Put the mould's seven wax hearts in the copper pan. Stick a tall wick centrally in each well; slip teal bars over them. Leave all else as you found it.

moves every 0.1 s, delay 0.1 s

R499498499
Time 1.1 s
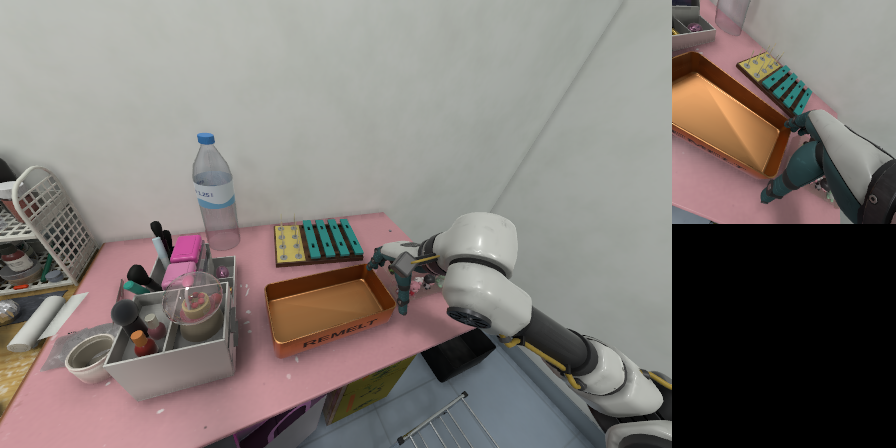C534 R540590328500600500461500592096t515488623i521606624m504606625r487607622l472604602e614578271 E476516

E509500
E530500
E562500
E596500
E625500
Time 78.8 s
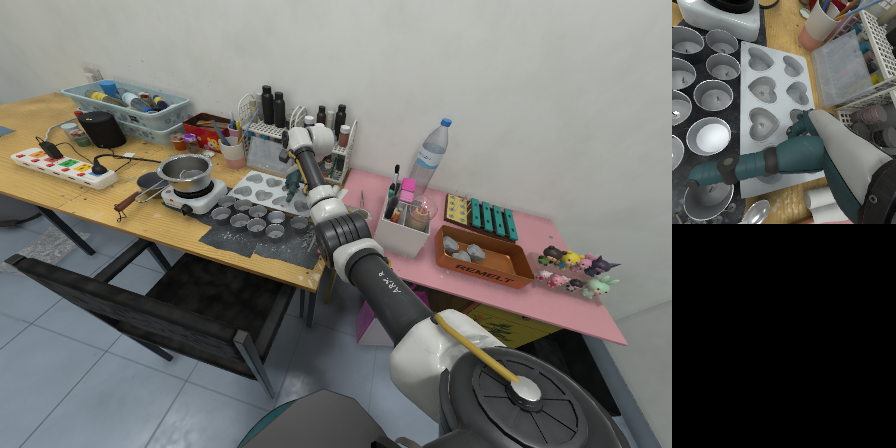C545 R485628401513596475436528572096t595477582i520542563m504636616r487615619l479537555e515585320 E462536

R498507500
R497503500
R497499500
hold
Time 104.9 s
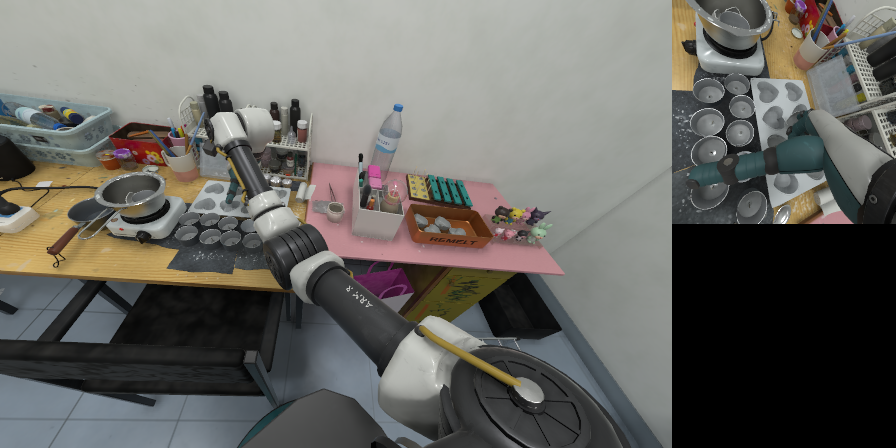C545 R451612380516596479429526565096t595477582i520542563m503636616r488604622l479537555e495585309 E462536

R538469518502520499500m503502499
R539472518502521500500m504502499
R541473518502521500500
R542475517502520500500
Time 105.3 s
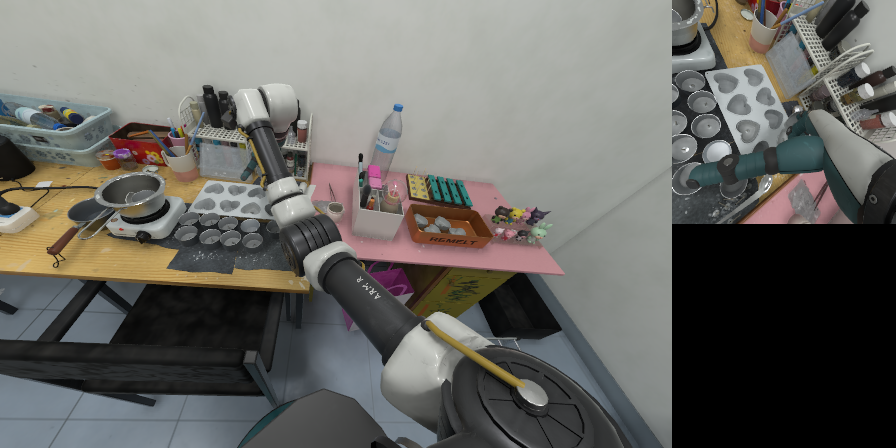C545 R466600389510597477451525584096t595477582i520542563m505635617r488604622l479537555e501583315 E462536

R542477516502520499500m502504497
R543480515501521499500m500505496
R544482514501521500500m499506496
R546483513501521500500m499506496
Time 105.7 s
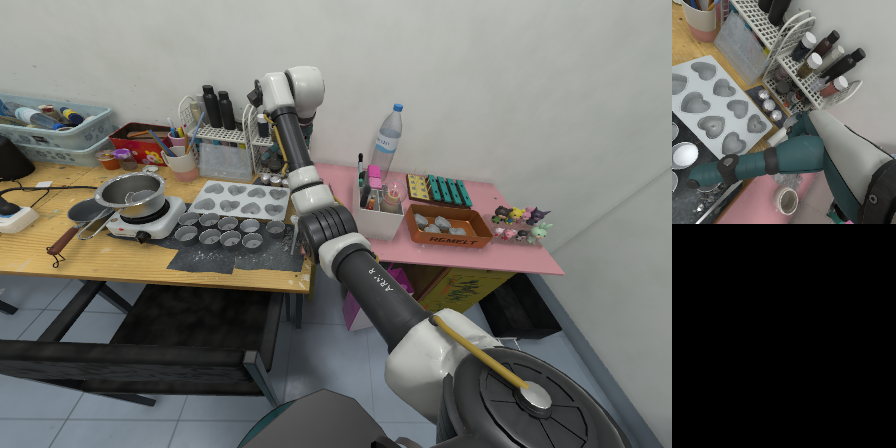C545 R483591396504597477477523595096t595477582i520542563m505635616r488604622l479537555e508580320 E462536

R546485512502520500500m499505497
R547487512502520500500m501505497
R548489511501520500500m503504497
R549490510501521500500m505504497
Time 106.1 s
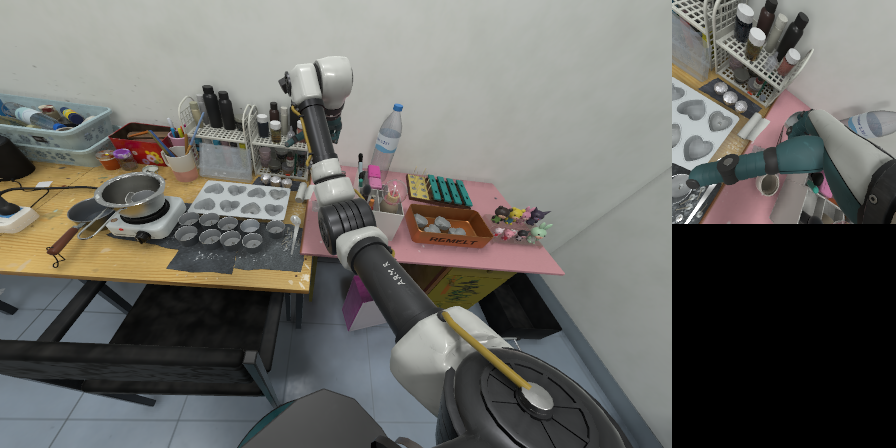C545 R501586402497598479505521598096t595477582i520542563m502636616r488604622l479537555e517578324 E462536

R549491508501521500500
R549494507501521500500m504505496
R550495506501520500500
R551497505501521500500
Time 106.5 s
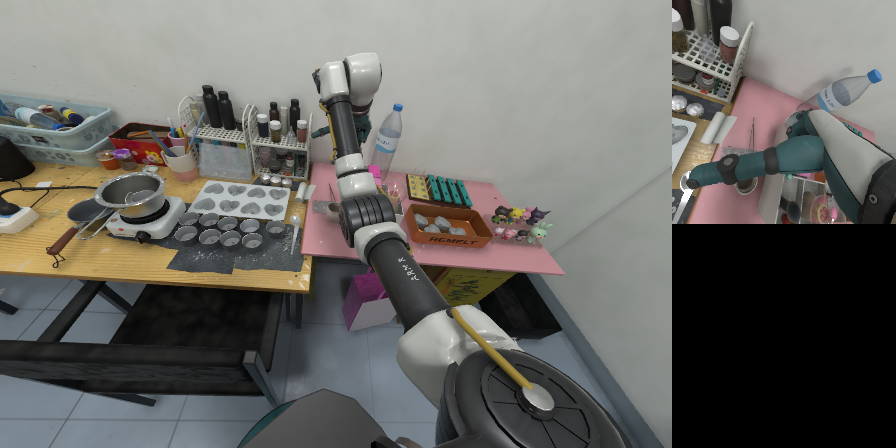C545 R521583406490598482533520592096t595477582i520542563m505636616r488604622l479537555e527576327 E462536

R552498504501521500500m501505497
R551499502500521501500m500504497
R551500501500520501500m499504498
R550502500501520501500
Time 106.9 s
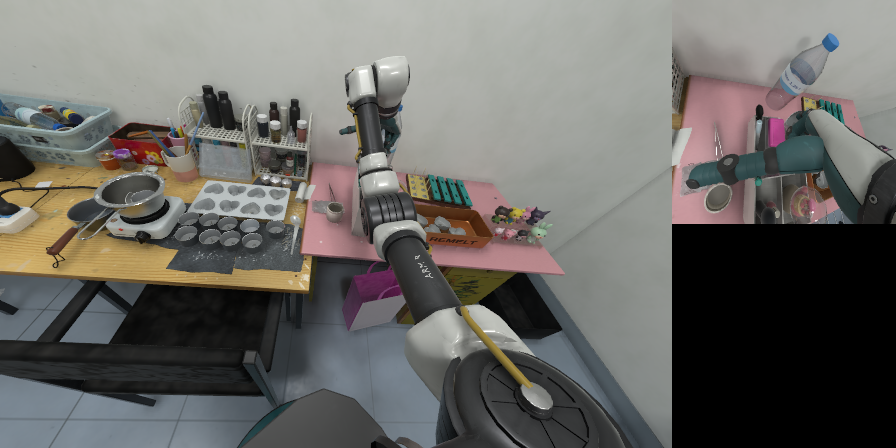C545 R542583408485598486558520579096t595477582i520542563m504636616r488604622l479537555e537575328 E462536

R550504499501520500500m500503498
R551505497501521501500m501504497
R549506495500521501500m502504497
R549508493500521501500m504505496
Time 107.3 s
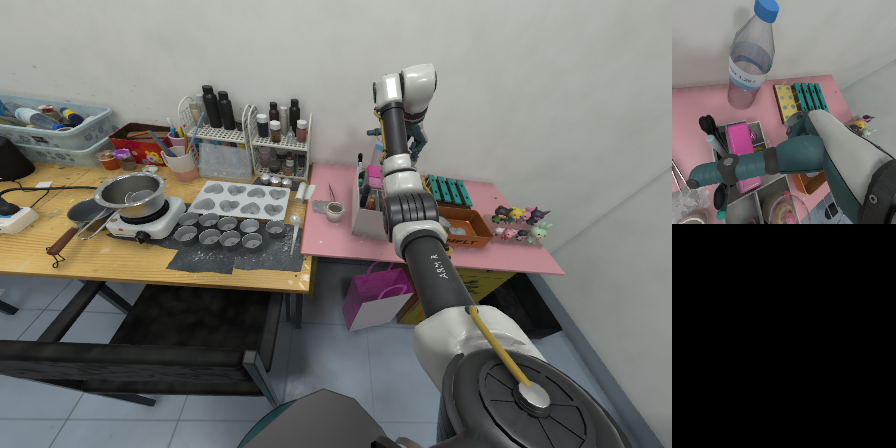C546 R562585409480598492578521559096t595477582i520542563m503636616r488603623l479537555e548573328 E462536

R549509492500521501500m505505496
R549511490501520501500
R548512488501520502500m503505497
R547514487500520502500m502504497
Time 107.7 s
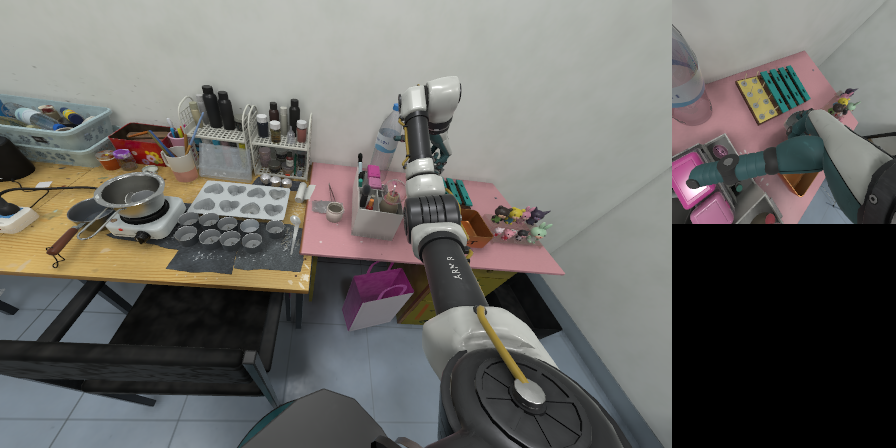C546 R582589407477597498591522534096t595477582i520542563m505635616r488604622l479537555e558572327 E462536

R546515486500521502500m500504497
R545517484500521501500m499504497
R545518482500520501500m498503498
R544520482500520502500
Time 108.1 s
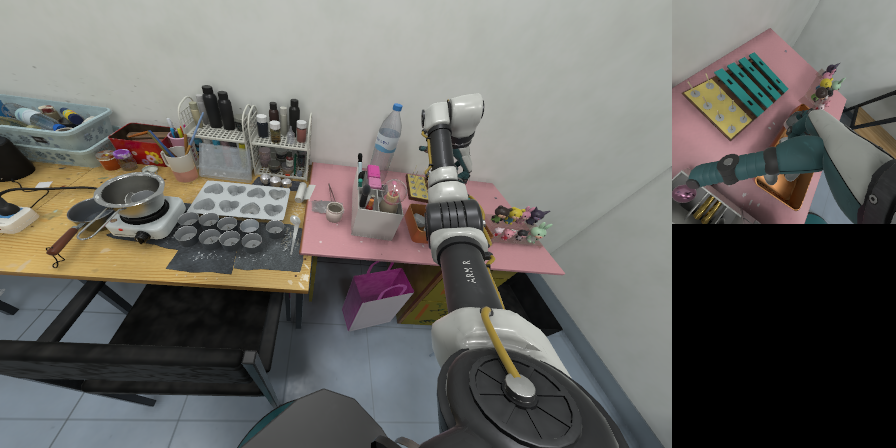C546 R603597402474596507597525503096t595477582i520542563m504636616r488603622l479537555e570572323 E462536

R540522482500519502500m500502499
R531521484500515501500m502501500
R521519487500510500500m504501500
R512513491500505500500m505502499
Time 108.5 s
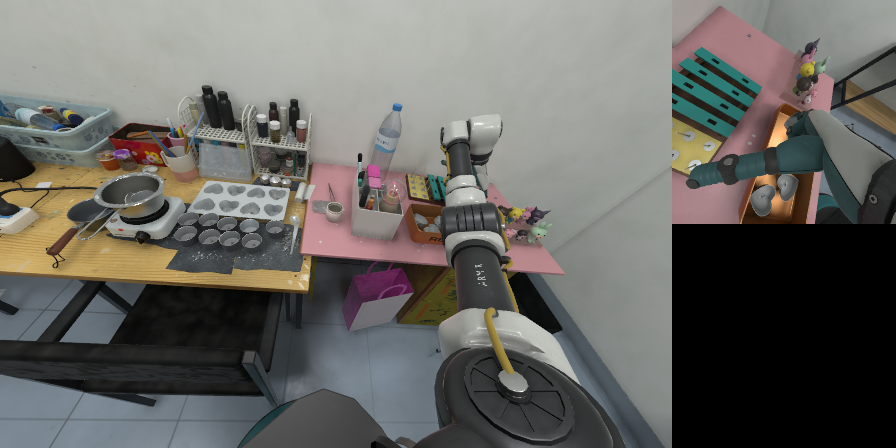C545 R617605397474596512594528482096t595477582i520542563m503635617r488603623l479537555e574571321 E462536

R504505494500502500500m504504497
Rm503506496
Rm501506496
Rm499506496
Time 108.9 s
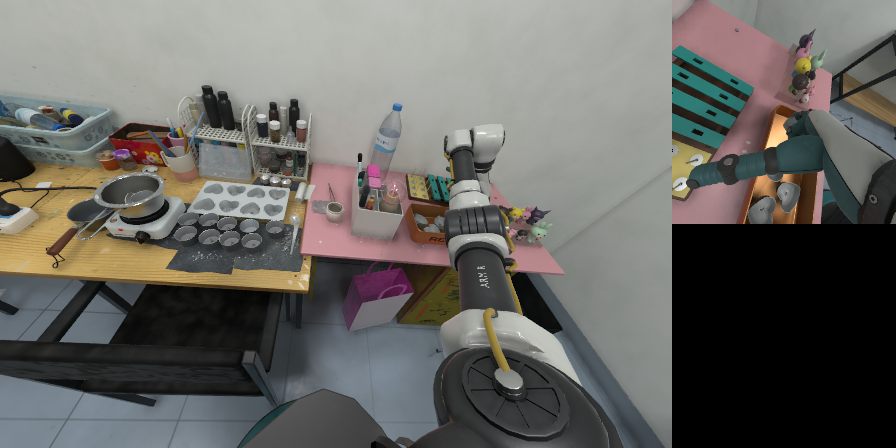C546 R620609395474596513593528477096t595477582i520542563m506634617r488603623l479537555e576571320 E462536

Rm498506496
Rm498506496
R497498496
R496498495m502505496
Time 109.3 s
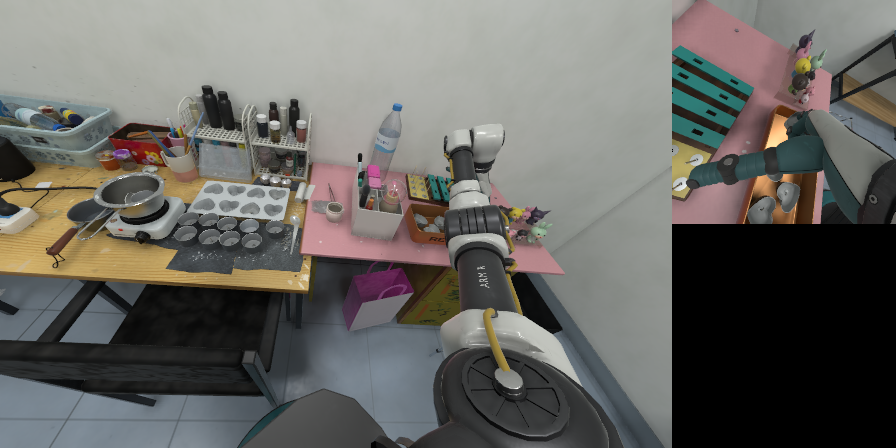C545 R620609395475596513593528477096t595477582i520542563m502636616r488603623l479537555e576571320 E462536

Rm504505496
Rm505504497
Rm505504497
hold
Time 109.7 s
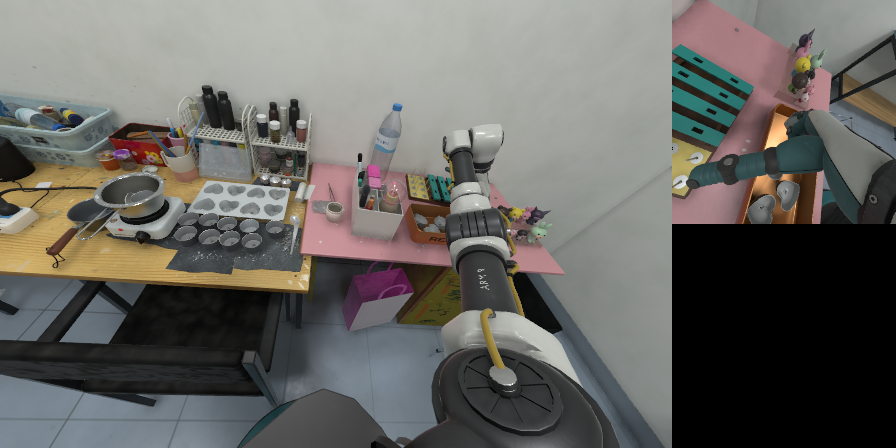C545 R619609395475596513593528477096t595477582i520542563m504636616r488604622l479537555e577573319 E462536

hold
Rm502504497
R499501496m501504498
R499510496m500504498
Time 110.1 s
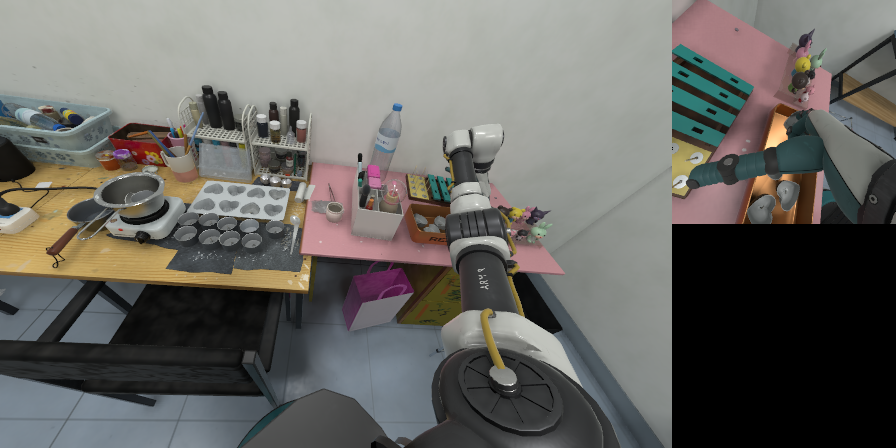C545 R619609395475596513593528477096t595477582i520542563m505635616r488604622l479537555e577573319 E462536

R500519495m499503498
R500525496m499505497
R500526496500500500500m500505496
R498525496
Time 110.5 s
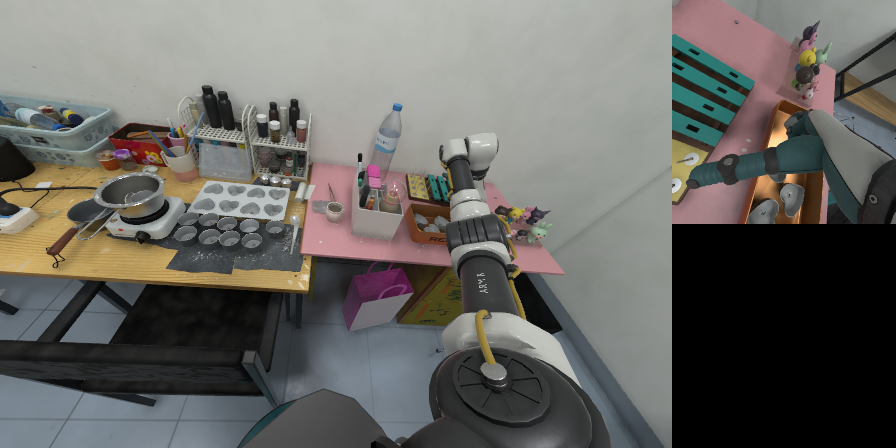C545 R620616395475596513593528477096t595477582i520542563m503636617r488603623l479537555e579576318 E462536

R498521496m503504496
R499515497m504505497
R499509497m505504497
Rm504503498
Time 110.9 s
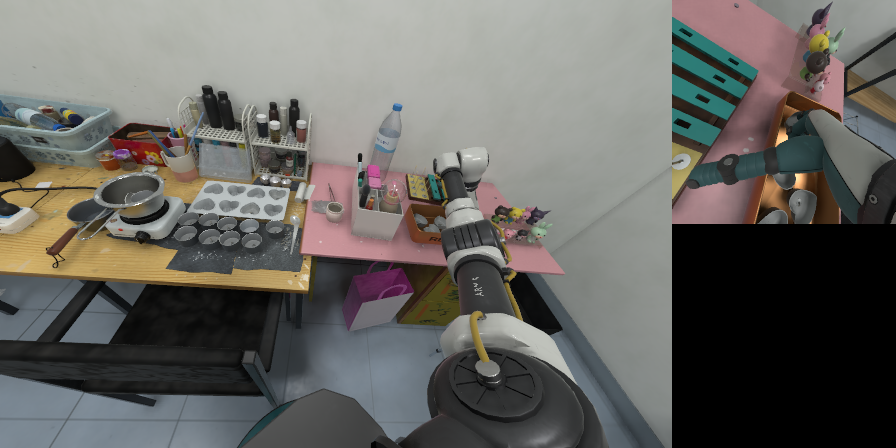C545 R619626395474596513593528477096t595477582i520542563m504636616r488603622l479537555e578579317 E462536

Rm504503498
Rm503502499
R499499497500500501500m503501499
Rm502502499
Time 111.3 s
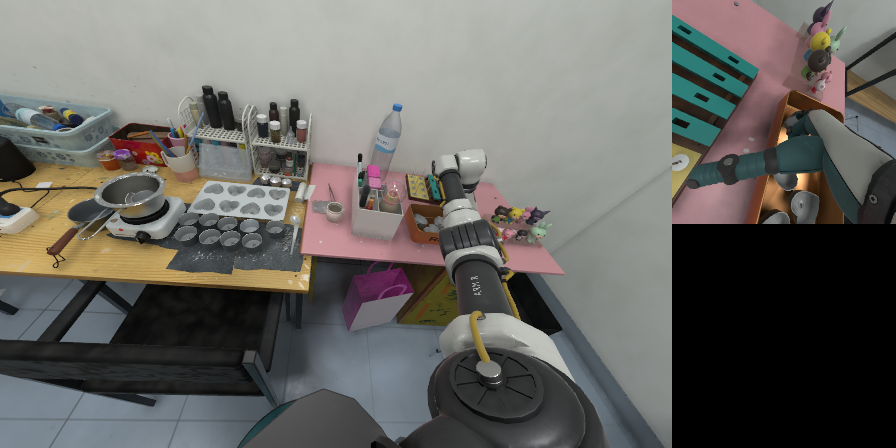C545 R620627395475596513593527477096t595477582i520542563m505636616r488604622l479537555e577579318 E462536

Rm501502499
Rm499502499
Rm500503498r500503499
Rm501505497r499507498
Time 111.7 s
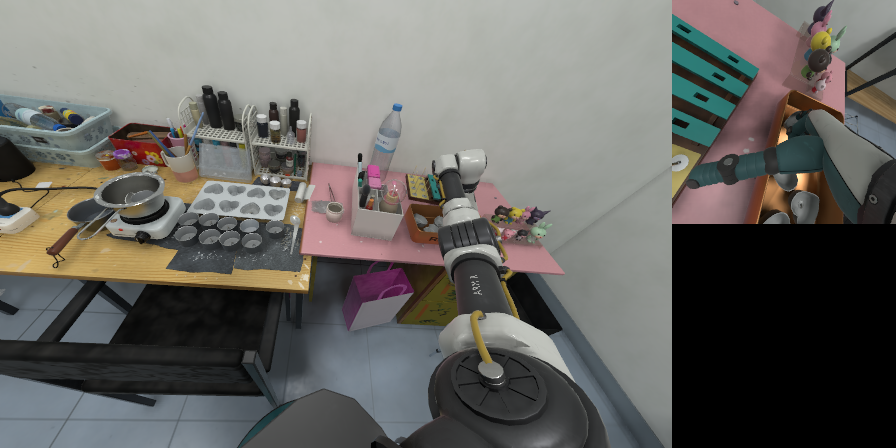C545 R620627395475596512593528477096t595477582i520542563m505635617r488603622l479537555e576579318 E462536

Rm502505496
Rm503504497r499507498
Rm503501499r499506498
Rm502498501r499506498
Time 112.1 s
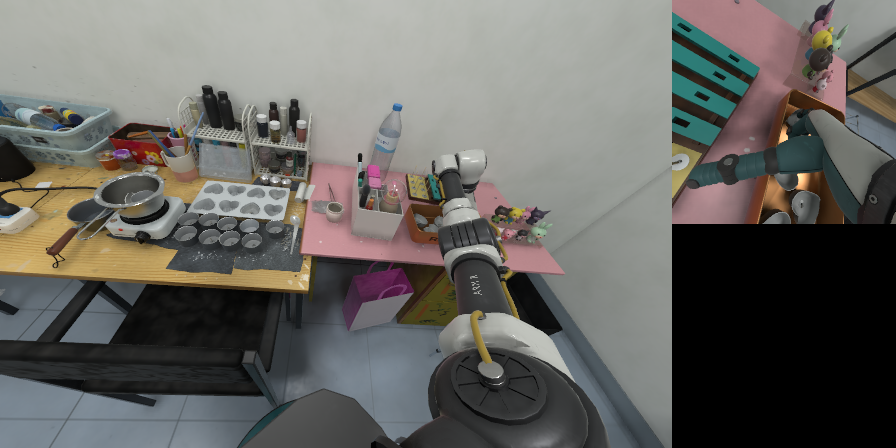C545 R619627395474596512593528477096t595477582i520542563m506639614r487611620l479537555e576579318 E462536

Rm499496503r500503499
Rm497497502r500501500
Rm497499501r500499500
hold
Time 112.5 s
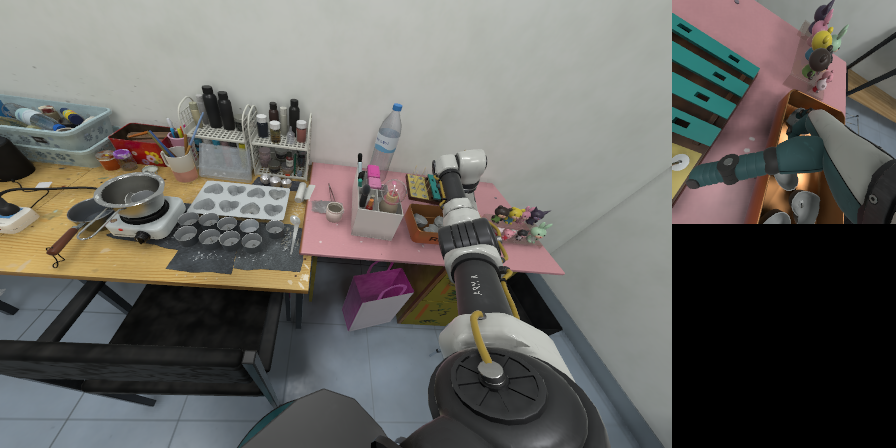C545 R619627395474596513593528477096t595477582i520542563m506636616r487617618l479537555e576579318 E462536

hold
hold
R497497496
R496496496
R497491497
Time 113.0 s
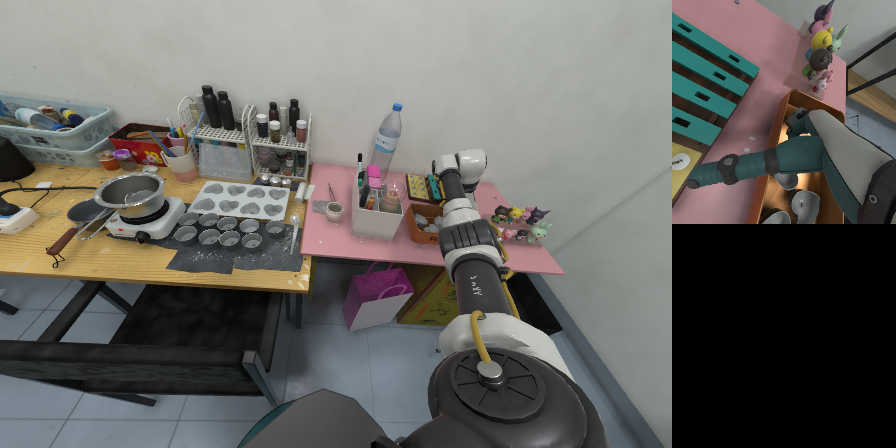C545 R619627395474596513593528477096t595477582i520542563m505636616r487615618l479537555e577579318 E462536

R498485497
R496479497500499500500
R493476498501497500500
R485472500501493499500
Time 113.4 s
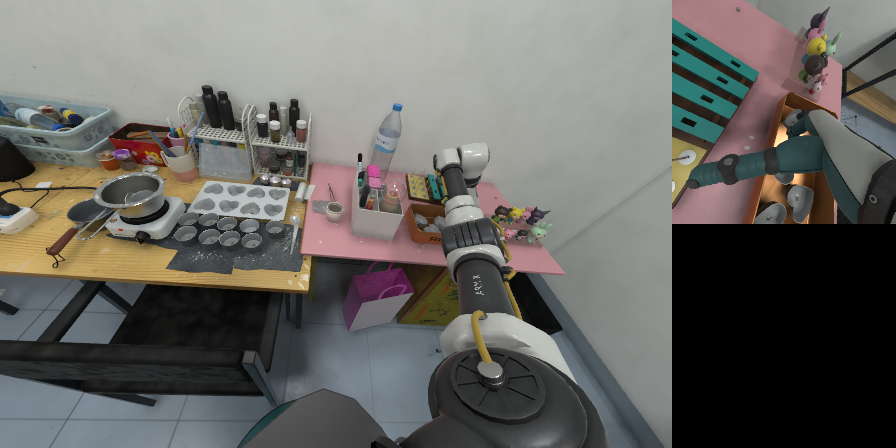C546 R618621395474596512593528478096t595477582i520542563m505636616r487615618l479537555e577578317 E462536

R477469503501488499500
R468468505501483499500
R464469506501481498500
R462472506501480498500
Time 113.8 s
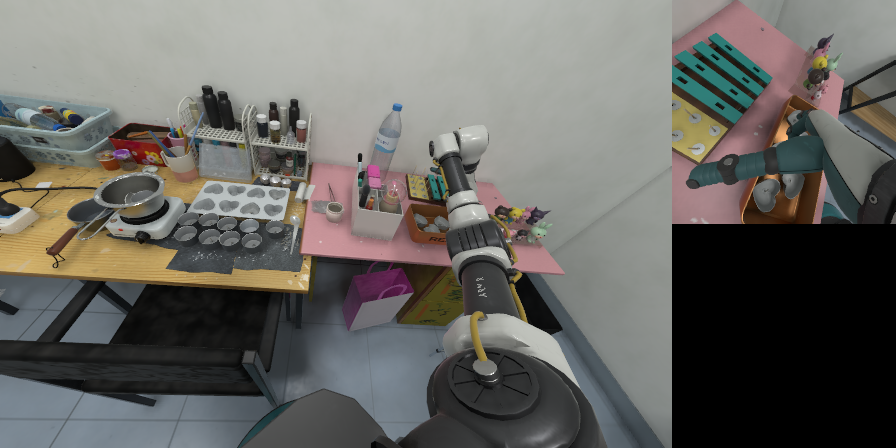C545 R608610397474596509596526496096t595477582i520542563m505636616r487615618l479537555e580578316 E462536

R462475507501480499500
R463477507501480499500
R462479506501480499500
R463480505501480499500
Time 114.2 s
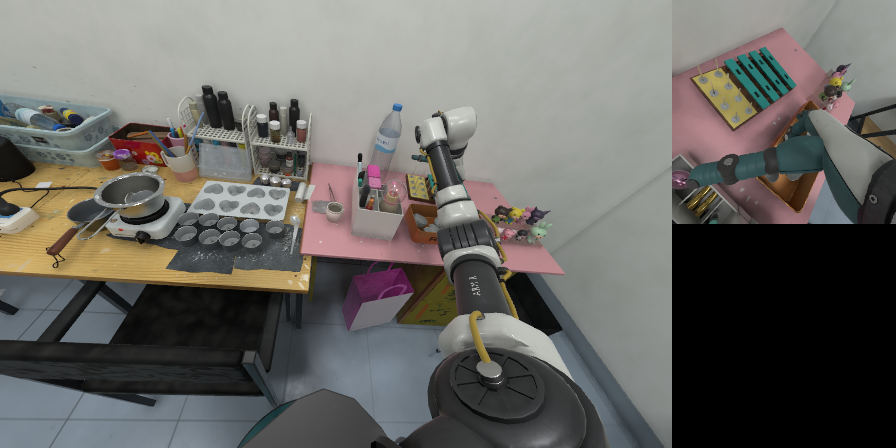C545 R593600401475597503594524523096t595477582i520542563m505636616r487615618l479537555e576580318 E462536

R463481505501480499500
R462482505501480498500
R462484504501480499500
R462485503500480499500
